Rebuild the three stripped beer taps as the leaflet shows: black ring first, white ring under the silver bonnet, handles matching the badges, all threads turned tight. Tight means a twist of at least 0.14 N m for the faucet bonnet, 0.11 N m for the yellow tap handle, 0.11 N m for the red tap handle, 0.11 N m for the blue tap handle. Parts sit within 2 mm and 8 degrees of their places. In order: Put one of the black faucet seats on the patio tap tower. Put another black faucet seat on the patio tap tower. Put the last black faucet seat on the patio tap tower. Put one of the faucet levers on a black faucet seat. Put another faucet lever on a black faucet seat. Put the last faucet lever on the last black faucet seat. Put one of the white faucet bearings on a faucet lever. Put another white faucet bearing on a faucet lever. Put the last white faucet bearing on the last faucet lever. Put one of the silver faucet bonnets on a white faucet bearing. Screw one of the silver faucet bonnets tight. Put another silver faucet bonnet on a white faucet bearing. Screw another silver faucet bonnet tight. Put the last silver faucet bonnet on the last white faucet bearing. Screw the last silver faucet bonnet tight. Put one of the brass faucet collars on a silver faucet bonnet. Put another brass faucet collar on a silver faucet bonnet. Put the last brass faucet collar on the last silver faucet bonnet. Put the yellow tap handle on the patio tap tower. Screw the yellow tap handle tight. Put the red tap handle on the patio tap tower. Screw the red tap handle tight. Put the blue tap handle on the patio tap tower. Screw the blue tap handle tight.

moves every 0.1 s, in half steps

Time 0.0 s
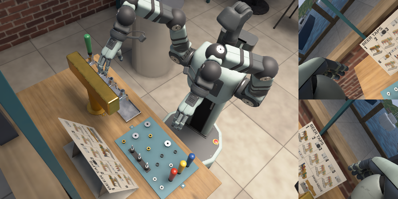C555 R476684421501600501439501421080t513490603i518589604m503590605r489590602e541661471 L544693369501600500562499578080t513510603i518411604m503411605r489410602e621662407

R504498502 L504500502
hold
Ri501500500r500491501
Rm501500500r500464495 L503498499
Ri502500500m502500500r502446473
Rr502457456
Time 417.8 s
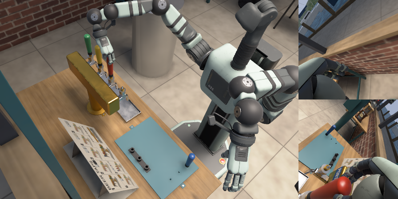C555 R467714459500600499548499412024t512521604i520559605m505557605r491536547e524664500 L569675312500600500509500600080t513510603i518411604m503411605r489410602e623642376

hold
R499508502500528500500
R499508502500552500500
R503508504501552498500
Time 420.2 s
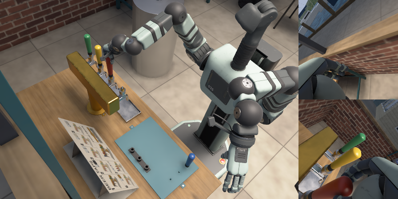C555 R468715459501600498450502586027t511519604i520560605m505558605r491536547e538650466 L569676311500600500509500600080t513510603i518411604m503411605r489410602e623642376

R498500504500504500500t501499500i500501500m500501500
R503500504500482500500i500501500m500502500
R504498502500456500500t501496500i500504500m500504500
R502498501499424502500e522476593
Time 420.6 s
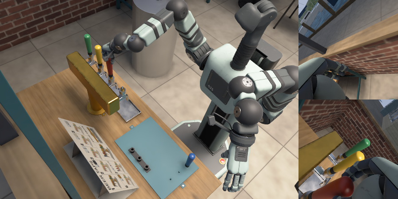C555 R467716459502600499431502573032t512517604i520562605m505561605r491536547e540648469 L569675311500600500509500600080t513510603i518411604m503411605r489410602e624642376

R502498501499412502500m500504500r500499502
R502498501499426502500r500499504
R502500501500442500500r500498505
R501500498500448500500r500499505e474530590
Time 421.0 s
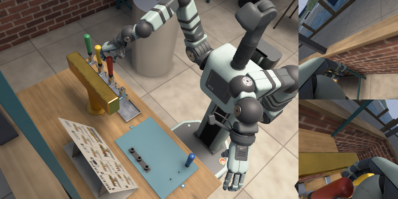C555 R467716459501600499404502527036t512515604i520564605m505564605r491534551e545646489 L569675312500600500509500600080t513510603i518411604m503411605r489410602e623642376

R502500496500446500500m500501500r500499505e441566616
R501500503500436500500e433596623
R500498504500424500500r500500502e444604606
R503498504501414498500e460598583
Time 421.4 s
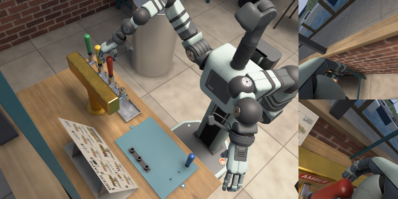C555 R467715459501600498403501475037t512515604i520564605m505565605r491533555e533664515 L569675312500600500509500600080t513510603i518411604m503411605r489410602e624642376

R504500500501402498500e472584558
R504500497500390500500e474570532
R504500497500384500500
R503500499500384500500
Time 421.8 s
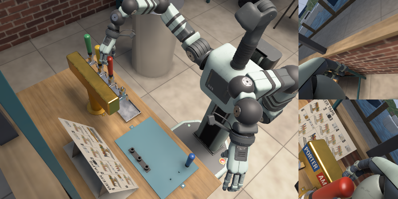C555 R467716459502600499452500412037t512515604i520564605m505565605r491534555e527678522 L569675312500600500509500600080t513510603i518411604m503411605r489410602e623642376

R504498497499388502500
R505498498499392502500t500501500i500499500m500499500
R505498498499396502500t500505500i500495500m500496500
R504496495499404502500t500508500i500492500m500492500
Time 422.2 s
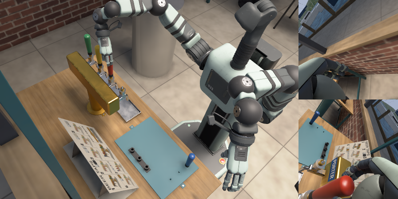C555 R467716459501600499529499404032t512517604i520561605m505562605r491534555e523668503 L569675312500600500509500600080t513510603i518411604m503411605r489410602e624642376

R505496498500438500500t500510500i500490500m500490500
R508496502500476500500t501500500i499500500m500501500
Rt501504499i499499499m500502499r500500499
Rt501509498i499497499m500500499r500500497
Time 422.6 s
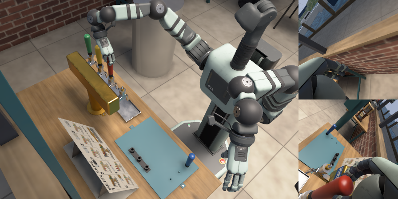C555 R467715459500600499547499412027t513520604i520560605m505560604r491534555e522665493 L569675312500600500509500600080t513510603i518411604m503411605r489410602e624642376

Rm500497499
Rt501509498i499493499m500496499
R503498495t501509498i499492498m500496499r500500498
R503498495i499492498r500500498
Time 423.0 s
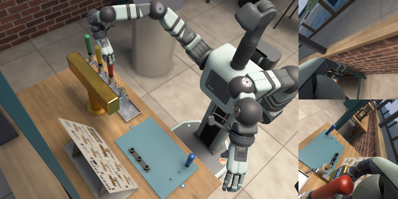C555 R467715459500600499547499412025t512521604i520559605m505558604r491534552e521665493 L569676311500600500509500600080t513510603i518411604m503411605r489410602e624642376

Rr500500498
Rt501510498r500500498
hold
Rr500501498
R504498500500512500500
